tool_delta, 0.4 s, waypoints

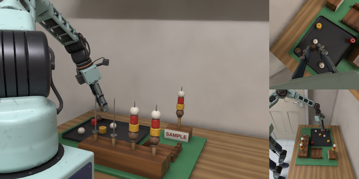R -122 309 1070, 36 91 20, 47 1 -88, 29. Base. Camera 1256, 1 22 98, 100 -3 0

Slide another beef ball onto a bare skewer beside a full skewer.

R505623412505500488498 B500500500
